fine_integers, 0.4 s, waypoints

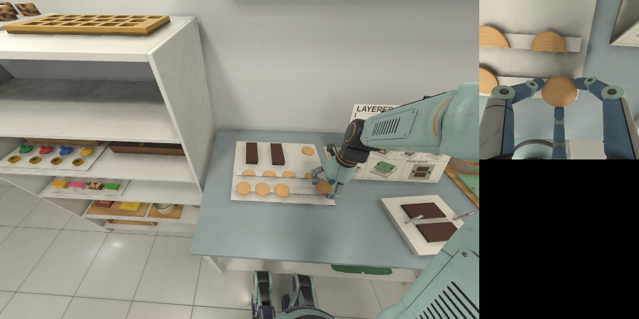R 391 -79 878, 0 0 -100, -43 -90 0, 56, tips 0 -35 147, 31 18 147, -32 18 147. Base. Camera 59 216 1400, 64 5 -76, 8 -100 0
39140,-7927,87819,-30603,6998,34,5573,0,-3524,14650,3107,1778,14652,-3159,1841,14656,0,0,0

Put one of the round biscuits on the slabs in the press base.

37876,-14530,94600,-29099,11565,-5,4095,0,-3157,14558,2739,1549,14542,-2754,1567,14542,-1,-11,0
